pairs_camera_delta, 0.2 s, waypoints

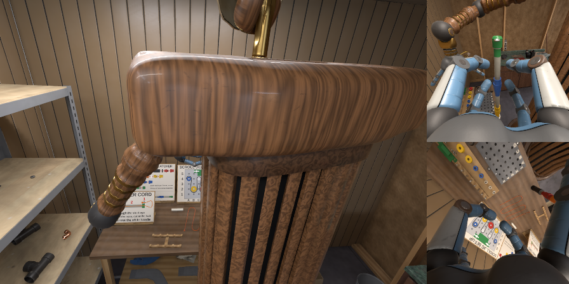R 199 172 1337, -5 92 39, -97 5 -25, 17, tips 0 -18 163, 146 0 157, 0 18 163, -146 0 157. L -40 54 1052, 99 9 -7, -3 -38 -92, 56, tips 0 38 178, 38 0 179, 0 -37 179, -37 0 179. Base. Camera 1127, 5 -92 -39

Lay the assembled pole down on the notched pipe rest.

R: position x=+0 y=+9 z=+3 grip=-1 thumb thumb_x=+0 thumb_y=+0 thumb_z=+0 index index_x=-1 index_y=+0 index_z=+0 middle middle_x=+0 middle_y=+0 middle_z=+0 ring ring_x=+0 ring_y=+0 ring_z=+0 | L: position x=+0 y=+9 z=+3 grip=+1 thumb thumb_x=+0 thumb_y=+1 thumb_z=+0 index index_x=+0 index_y=+0 index_z=+0 middle middle_x=+0 middle_y=+0 middle_z=+0 ring ring_x=+0 ring_y=+0 ring_z=+0 | base forward=+0 left=+0 turn_left=+0.0
